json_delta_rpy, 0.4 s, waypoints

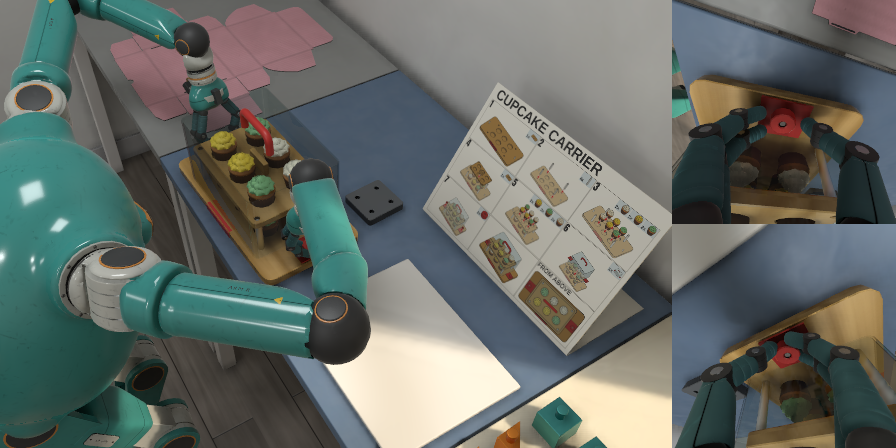R 438 -154 42, 10 23 -97, -91 41 0, 13, tips 0 -15 144, 12 8 144, -12 22 147. L 426 222 46, 5 -24 -97, 98 22 0, 37, tips 0 27 145, 12 -27 146, -12 -27 146. Base. Camera 27 -941 1044, 35 59 -73, 86 -52 -1

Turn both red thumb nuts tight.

{"right": {"position": {"x": 3.3, "y": 5.7, "z": 1.6}, "rotation": {"roll": 0.5, "pitch": -0.4, "yaw": -0.5}, "grip": 0.00, "thumb": {"thumb_x": 0.0, "thumb_y": 19.4, "thumb_z": -9.5}, "index": {"index_x": 0.0, "index_y": -1.5, "index_z": -0.1}, "middle": {"middle_x": 0.0, "middle_y": -28.0, "middle_z": -12.0}}, "left": {"position": {"x": 0.2, "y": 2.2, "z": -1.0}, "rotation": {"roll": 0.0, "pitch": 0.0, "yaw": 2.5}, "grip": 0.27, "thumb": {"thumb_x": 0.0, "thumb_y": -2.7, "thumb_z": 0.0}, "index": {"index_x": 0.0, "index_y": 4.0, "index_z": 0.0}, "middle": {"middle_x": 0.0, "middle_y": 3.4, "middle_z": 0.0}}, "base": {"forward": 0.2, "left": -0.2, "turn_left": 0.0}}
